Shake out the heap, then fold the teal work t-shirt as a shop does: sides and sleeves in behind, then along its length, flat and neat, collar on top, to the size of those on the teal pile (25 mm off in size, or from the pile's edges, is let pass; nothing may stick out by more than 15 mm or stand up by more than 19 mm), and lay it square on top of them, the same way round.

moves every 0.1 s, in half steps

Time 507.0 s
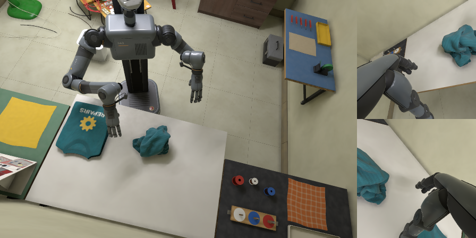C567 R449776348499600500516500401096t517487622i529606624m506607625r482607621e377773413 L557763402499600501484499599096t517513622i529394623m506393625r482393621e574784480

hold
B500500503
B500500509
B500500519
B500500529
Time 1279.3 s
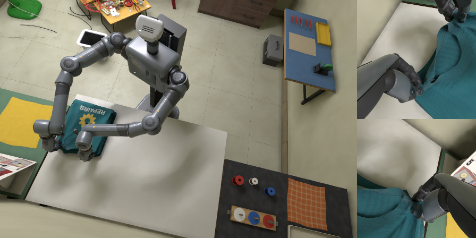C567 R361812327514594531460534415002t517539622i524557625m506558624r486558621e386741418 L408813318522592532553461575003t517461623i524443624m506442624r486441622e499743339

R501498497492500502500t501482501i502518500m500516500r499510499 L501498497493498504500t501518500i502484500m500484499r499490499
R501500497492500502500t500487501i501510499m500509500r499509500 L501498497493498504500t500513501m500490501r499492499
R499500498495500503500t500496500i500503499m500503500 L499500498493498504500t500504500i500497500m500496501
R499500498495498503500 L501500497493498504500
R499500498492498502500m500499500 L501500497493498504500
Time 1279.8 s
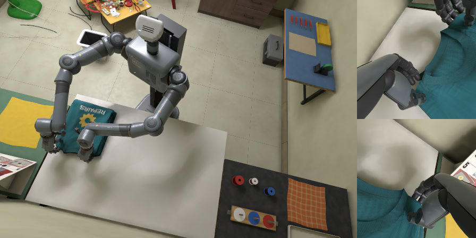C567 R361812326511596525460528413029t517524624i526569625m506570625r485569621e383741421 L408813317518595526553468579029t517476624i526430624m506430625r485431621e502743337

R499500498492500502500e492492514 L501500497493498504500i500501500
R499500498493500504500 L499500498494500506500
R501498497493500504500 L501498497494500506500
R499500498494500501500 L502500496495498503500
L502500499497498502500
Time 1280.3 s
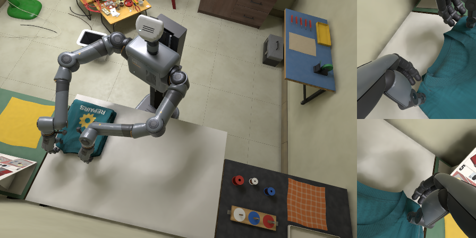C567 R361812325509598520460522411029t517524624i526569625m506569625r485569621e381740424 L408813316514597521553474581029t517476624i526431624m506431625r485431621e504743336

hold
L500500500
hold
hold
hold
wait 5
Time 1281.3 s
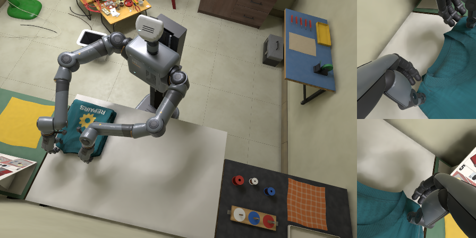C567 R361813325509598519460521411029t517524624i526569625m506569625r485569621e381740425 L407813316514597521553475581029t517476624i526431624m506431625r485431621e504743336

R501498497497498502500 L499500498497500502500e502492499
R499498494493498504500 L499500494491498505500
R497500490490498506500 L500498488488496507500
R497500488487498505500 L499500487486496508500
R496500486487498505500 L498500485486496508500
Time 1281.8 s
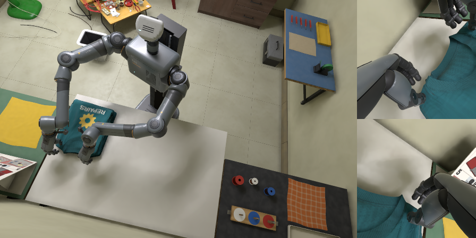C567 R360812322505599512460513409029t517524624i526569625m506569625r485569621e381741426 L407813314509599513552484584029t517476624i526431624m506431625r485431621e506742335

R496500486485496506500 L499502487486496508500
R497502488485496506500 L499502487486496508500
R496502489487498505500 L499500487484496509500
R497500488487498505500 L499500487484498509500
R497500488487496505500 L499502487486498508500
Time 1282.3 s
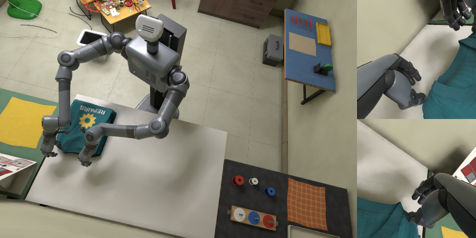C567 R359813318500600499463499407029t517524624i526569625m506569625r485569621e379743428 L406813309501600499550500586029t517476624i526431624m506431625r485431621e508743334

R498500489490498506500 L498500489490498506500
R498500492491500505500 L499500494494498506500
Rt500501500
L500500500498500501500
hold
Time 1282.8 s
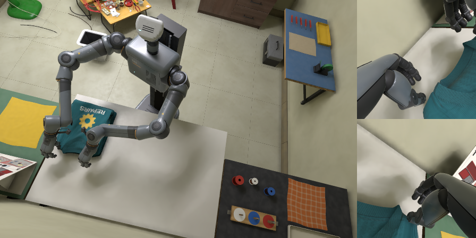C567 R358813316497600493464492407028t517524624i526569625m506569625r485569621e379744430 L406813308497600493549508587029t517476624i526431624m506431625r485431621e509745334

hold
hold
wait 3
R499476503 L503476501e500482496
R497450506500498500500 L505452504e512468493
R496430514502496499500 L509434508502500499500e514462492
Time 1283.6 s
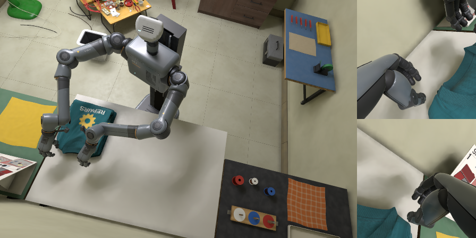C567 R358806317497600493465493407028t517525624i526569625m506569625r485569621e378742431 L406807308497600494549507587029t517476624i526431624m506431625r485431621e510741333

R495426524506494499500 L514428517505502497500
R493430536511488498500 L519430528509506495500
R493442552516482496500 L527442542513508490500
R495446567518478495500 L532446556515508489500
R496450581518478495500 L534452568515508489500e523466496
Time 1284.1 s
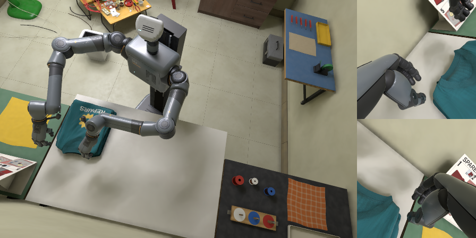C567 R356790329499600504477503403028t517525624i526569625m506569625r485569621e374731440 L412791317502600502553497585029t517476624i526431624m506431625r485431621e517731331

R494454591517478497500e489462562 L538456578515508489500e526462497
R494460598519478496500e492464562 L541460583515508489500
R496464597519478496500e495468560 L541464583516508491500
R495470593519478496500 L541470580515508489500
R495472588520478498500 L538472578516508488500
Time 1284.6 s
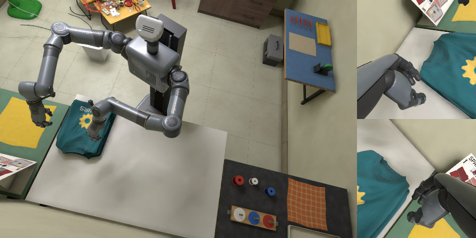C567 R355780355500598519497519402028t517525624i526569625m506569625r485569621e372722457 L424781339511598515559481579029t517476624i526431624m506431625r485431621e523724331

R497474587519478501500 L535474577516508488500
R497478587519476501500 L536478579514508488500
R498480589519476501500 L537480580514508488500
R499482591520476502500 L537482580514508488500e498484504
R500484588518478503500 L536486579514508488500e498482504
